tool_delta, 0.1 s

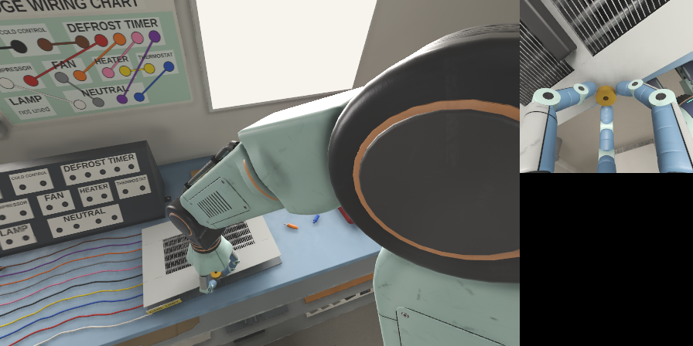R -107 563 239, 0 100 0, 73 0 -69, 30, tips 0 -23 146, 20 11 147, -20 12 146. Base. Camera 633, 0 69 72, 100 0 0

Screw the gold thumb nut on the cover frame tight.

R500500500500500502494t500504500i495497500m504497500 B500500500
